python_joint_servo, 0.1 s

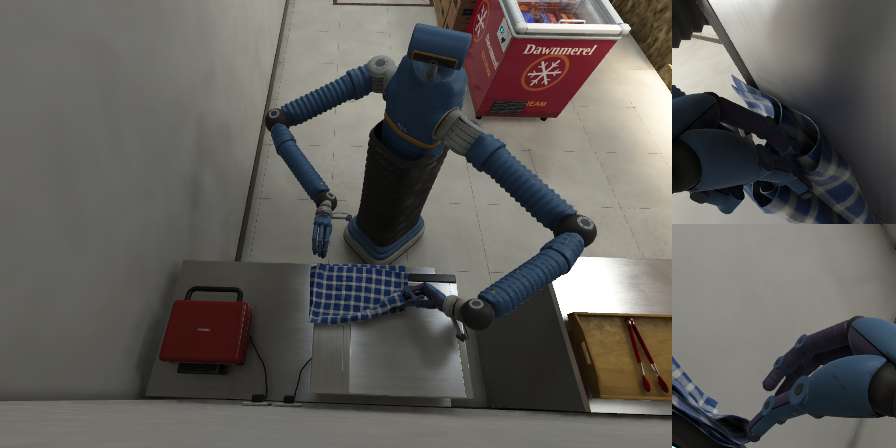R joints 80 19 -90 102 -41 -43 114, 760 264 1229, 68 67 -30, 21 21 95, 26, tips 15 21 145, 23 62 142, 6 62 142, -11 63 137. L joints 126 84 -121 93 -32 70 10, 684 566 1242, 79 -51 -34, 61 67 42, 0, tips 15 -38 144, 23 -51 142, 1 -43 141, -10 -35 58. Torso joints 461. Camera 1007 640 2267, -30 -37 -88, -77 64 0
right.servo_j([1.400, 0.338, -1.562, 1.785, -0.712, -0.747, 1.992])
right.gripper.move(0.026)
right.move_thumb(0.015, 0.021, 0.145)
right.move_index(0.023, 0.062, 0.142)
right.move_middle(0.006, 0.062, 0.142)
right.move_ring(-0.011, 0.063, 0.137)
left.servo_j([2.194, 1.460, -2.109, 1.627, -0.567, 1.218, 0.168])
left.gripper.move(0.000)
left.move_thumb(0.015, -0.038, 0.144)
left.move_index(0.023, -0.051, 0.142)
left.move_middle(0.001, -0.043, 0.141)
left.move_ring(-0.010, -0.035, 0.058)
torso.move(0.461)

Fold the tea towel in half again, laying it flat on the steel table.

right.servo_j([1.328, 0.323, -1.525, 1.755, -0.908, -0.767, 2.090])
right.move_thumb(0.015, 0.021, 0.144)
right.move_index(0.023, 0.062, 0.143)
right.move_ring(-0.011, 0.062, 0.137)
left.servo_j([2.194, 1.461, -2.109, 1.627, -0.566, 1.219, 0.167])
left.move_thumb(0.017, -0.068, 0.137)
left.move_index(0.020, -0.036, 0.135)
left.move_middle(0.005, -0.031, 0.133)
